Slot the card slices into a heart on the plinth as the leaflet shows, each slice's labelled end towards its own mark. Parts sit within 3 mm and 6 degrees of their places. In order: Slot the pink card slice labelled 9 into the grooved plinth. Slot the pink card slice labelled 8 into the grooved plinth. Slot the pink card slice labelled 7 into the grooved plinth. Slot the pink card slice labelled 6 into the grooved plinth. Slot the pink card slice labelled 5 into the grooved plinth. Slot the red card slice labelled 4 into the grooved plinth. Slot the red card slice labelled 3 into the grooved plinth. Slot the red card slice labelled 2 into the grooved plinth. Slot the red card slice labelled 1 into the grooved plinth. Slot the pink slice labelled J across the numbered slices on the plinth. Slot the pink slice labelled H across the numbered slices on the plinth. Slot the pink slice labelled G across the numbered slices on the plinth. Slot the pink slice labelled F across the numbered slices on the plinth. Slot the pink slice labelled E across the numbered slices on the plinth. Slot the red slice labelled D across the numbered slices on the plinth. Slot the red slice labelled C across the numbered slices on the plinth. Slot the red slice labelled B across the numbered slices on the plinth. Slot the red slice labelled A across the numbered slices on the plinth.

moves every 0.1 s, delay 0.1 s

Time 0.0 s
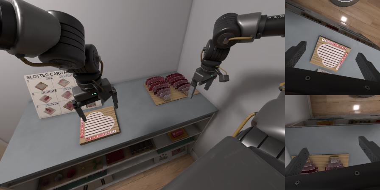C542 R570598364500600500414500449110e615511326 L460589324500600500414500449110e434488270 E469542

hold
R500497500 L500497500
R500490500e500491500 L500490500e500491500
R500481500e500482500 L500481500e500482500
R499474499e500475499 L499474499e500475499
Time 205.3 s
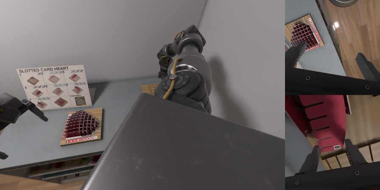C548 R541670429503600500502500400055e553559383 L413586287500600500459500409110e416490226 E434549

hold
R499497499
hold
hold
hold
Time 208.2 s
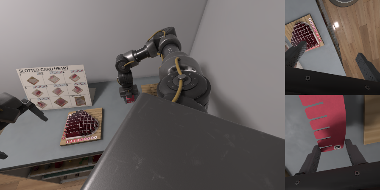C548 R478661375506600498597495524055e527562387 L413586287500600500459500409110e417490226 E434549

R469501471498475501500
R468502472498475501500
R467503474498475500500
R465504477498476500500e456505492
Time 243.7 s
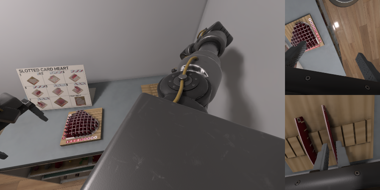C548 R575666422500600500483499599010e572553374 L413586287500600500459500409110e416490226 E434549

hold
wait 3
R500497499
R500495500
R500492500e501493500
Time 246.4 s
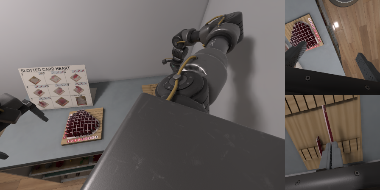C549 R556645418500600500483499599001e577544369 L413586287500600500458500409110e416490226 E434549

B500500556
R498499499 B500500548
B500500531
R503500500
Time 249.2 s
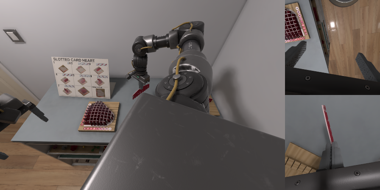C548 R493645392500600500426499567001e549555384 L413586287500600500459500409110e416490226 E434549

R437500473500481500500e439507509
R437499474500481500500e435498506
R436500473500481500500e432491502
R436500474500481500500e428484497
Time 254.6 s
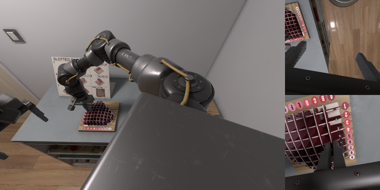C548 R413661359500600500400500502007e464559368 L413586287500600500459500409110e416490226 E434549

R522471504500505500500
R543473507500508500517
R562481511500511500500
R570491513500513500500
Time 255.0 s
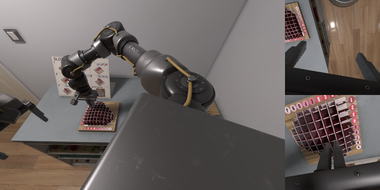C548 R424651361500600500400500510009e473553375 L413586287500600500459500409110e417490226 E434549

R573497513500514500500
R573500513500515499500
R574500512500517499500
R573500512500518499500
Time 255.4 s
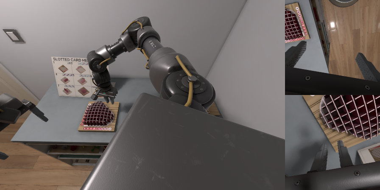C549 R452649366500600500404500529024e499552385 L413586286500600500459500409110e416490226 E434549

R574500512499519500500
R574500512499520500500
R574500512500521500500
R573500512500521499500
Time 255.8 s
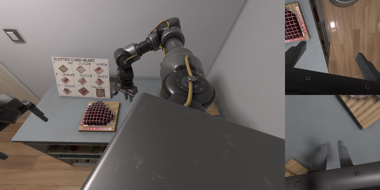C548 R481649371499600500415500553024e529553388 L413586287500600500459500409110e416490226 E434549

R573500513500521499500
R573500512500521499500
R572500512500521500500e575506463
R572500512500521500500e570500460
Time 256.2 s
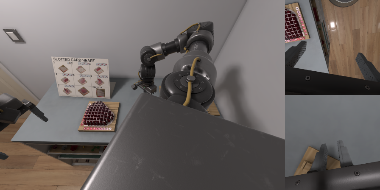C548 R510649376500600500434500575024e561554380 L413586287500600500459500409110e416490226 E434549

R572500512500521500500e562497457
R575500512500520499500e555494455
R573500513500520499500e549498454
R572499512500519500500
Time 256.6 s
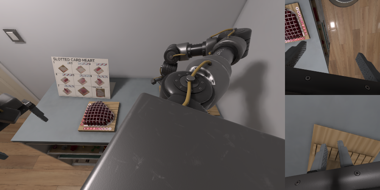C548 R539649381500600500458500591024e586553363 L413586287500600500459500409110e416490226 E434549

R572499513500518500500
R572500512500517499500e525494466
R573500513501516499500e521497469
R572500512501515500500e517497474
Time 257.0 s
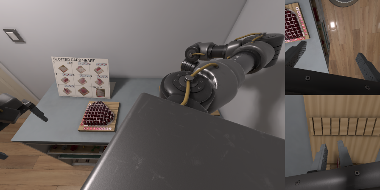C548 R567649387500600499481501598024e600551347 L413586287500600500459500409110e416490226 E434549

R570500512500513500500e511497483
R564500511500511500500e505492492
R552500509500508499500e500484501
R539499507501506499500e496479506
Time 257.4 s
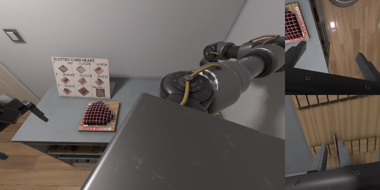C548 R594649391499600499498501600024e604550340 L413586287500600500458500409110e416490226 E434549

R520499504
R507500501
hold
hold
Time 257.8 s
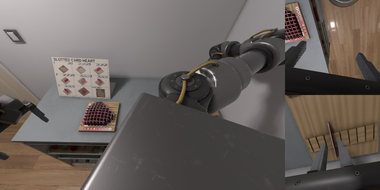C548 R602650392500600500502500600024e604546341 L413587287500600500459500409110e416490226 E434549

hold
R509504499
R518510498
R523517497
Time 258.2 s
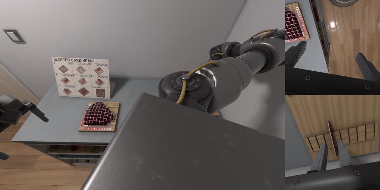C548 R604651392500600500502500600024e604546341 L413587287500600500459500409110e416490226 E434549

R521522497
R516527497
R509530498
R503529500
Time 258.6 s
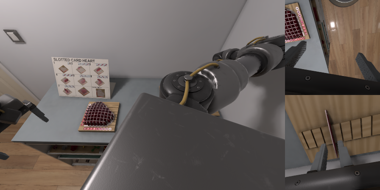C548 R611660391500600500502500600024e603551342 L413587287500600500459500409110e416490226 E434549

R500524500e497521503
R500515499
hold
hold
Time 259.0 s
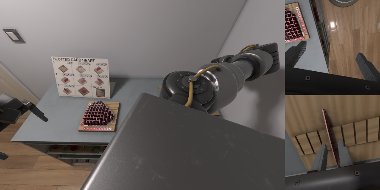C549 R611668391500600500502500600024e602559343 L413586286500600500458500409110e416490226 E434549

R500499500500500500476
hold
hold
hold
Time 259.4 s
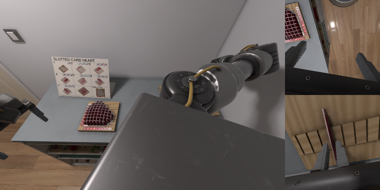C548 R611668391500600500502500600008e602559344 L413586287500600500459500409110e416490226 E434549

hold
hold
hold
hold
R500497499
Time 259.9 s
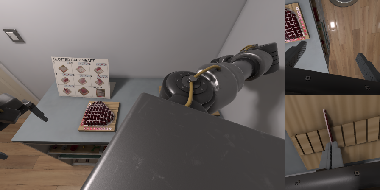C548 R611668391500600500502500600002e602559344 L413586287500600500459500409110e416490226 E434549

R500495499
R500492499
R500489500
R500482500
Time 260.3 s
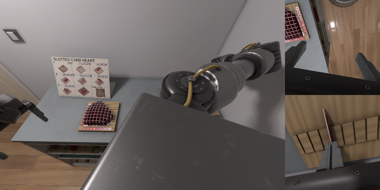C548 R611666391500600500502500600002e602557343 L413586287500600500459500409110e416490226 E434549

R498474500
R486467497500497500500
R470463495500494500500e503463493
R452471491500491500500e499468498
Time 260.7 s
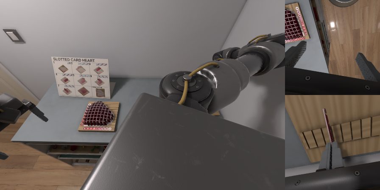C549 R608655390500600500499500600002e603550341 L413586286500600500458500409110e416490226 E434549

R439483490500490500500e496479503
R430494489500488500500e494492508
R429498489499487500500e492499513
R429499489499485501500
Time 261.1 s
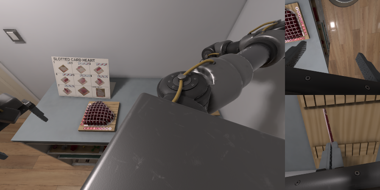C548 R585649387501600501485499599002e603540342 L413586287500600500459500409110e417490226 E434549

R430499489499485501500
R431499488500484501500e479506529
R430499488500484500500e475509533
R429499488500483500500e469511537
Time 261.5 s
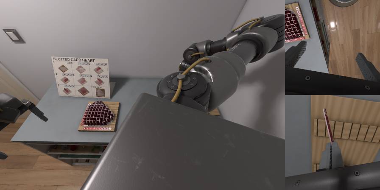C548 R557648382500600500465500594002e596541351 L413586287500600500459500409110e416490226 E434549

R430499489500482500500e462513540
R430499489500481500500e457516540
R431499489499482500500
R430499488499482501500
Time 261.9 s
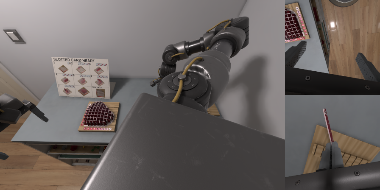C548 R529648378501600500443500582002e582546366 L413586287500600500458500409110e416489226 E434549

R430499488500482501500
R429499488500481500500
R430499488500481500500
R430499489500481500500e429512523
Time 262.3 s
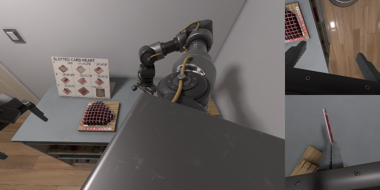C548 R502648373500600500424500565002e559553380 L413586287500600500459500409110e416490226 E434549

R430499489500482500500
R430497489500482500500
R431499487500483500500e426504505
R431499487500483500500e426495500
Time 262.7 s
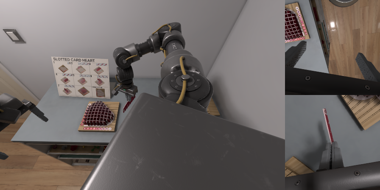C548 R474647369500600500410500544002e531557387 L413586287500600500459500409110e416490226 E434549

R431499488500484501500e427488495
R430498489500484501500e427488489
R430498489501485500500e431492484
R431497489501487500500 Le499498500
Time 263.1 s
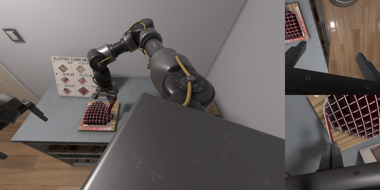C549 R447647364500600500403500524002e502554386 L413586287500600500459500409110e417490226 E434549

R431499488500488500500
R434497489500489501500e441492472
R440501489500491501500e446495470
R451498492500493501500e458498474
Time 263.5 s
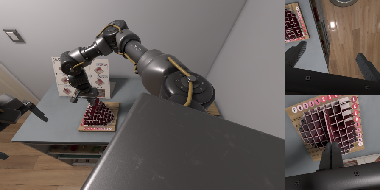C548 R421647360501600500400501507002e476552376 L413587287500600500458500409110e417490226 E434549

R464499494500495501500e470500479
R482500497e485501489
Re495500496
Le500501499
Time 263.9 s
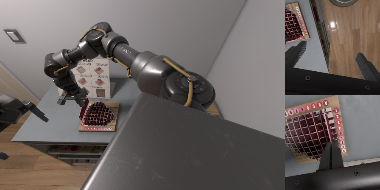C548 R408647358500600500400500502002e463552367 L413587287500600500459500409110e417490226 E434549

hold
hold
hold
hold
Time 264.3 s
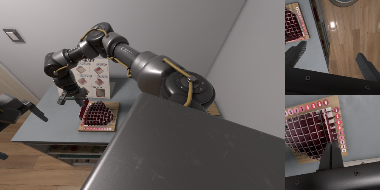C548 R408646358500600500400500502002e463552367 L413586286500600500459500409110e416490226 E434549

hold
R500502500
R499505500
R499506500
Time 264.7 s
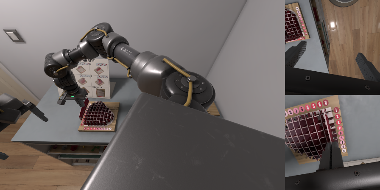C548 R408647358500600500400500502002e463552368 L413587287500600500459500409110e416490226 E434549

R499506500
R500506500
R501507499
R501506499
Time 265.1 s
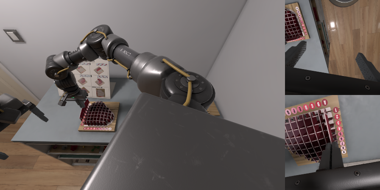C548 R408649358500600500400500502002e462554367 L413587287500600500459500409110e416490226 E434549

R500506500
R500506500
R500506500
R500506500
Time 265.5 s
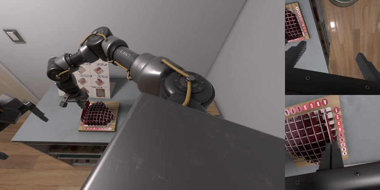C548 R408652358500600500400500502002e462555367 L413587287500600500459500409110e416490226 E434549

R500506500
R500506499
R500506499
R500506500
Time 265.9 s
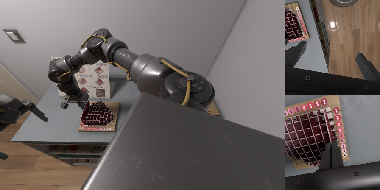C548 R408654358500600500400500502002e462557366 L413587287500600500459500409110e416490226 E434549

R500506500
R500506500
R500506500
R501506500
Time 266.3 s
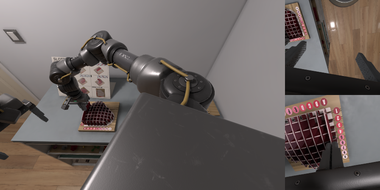C548 R408657358500600500400500502002e461559366 L413587287500600500459500409110e416490226 E434549

R500506500
R500506500
R500506500
R500507500
